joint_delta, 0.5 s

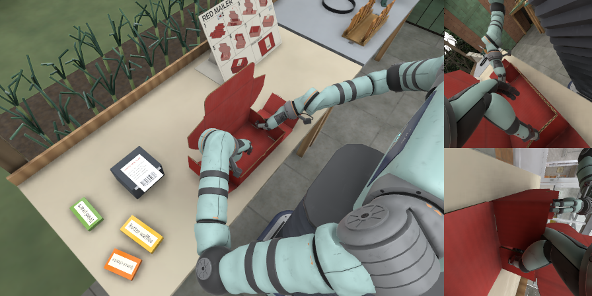R joints 22 46 -53 106 30 -30 -29, 445 -121 36, 72 -2 -69, 3 100 1, 0, tips 13 33 104, 18 42 105, 4 43 104. L joints 35 37 -43 103 97 -82 -19, 390 77 87, 0 0 -100, 4 100 0, 71, tips 12 3 104, 18 -80 105, 4 -80 106. Torso joints 305. Base. Camera 166 457 829, 33 -42 -84, -76 -65 3

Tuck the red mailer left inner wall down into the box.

R459477527493427526483501t507526487i498481490m500495497 L533532510534545481542483t501492501i500506501m500503500 B500500500
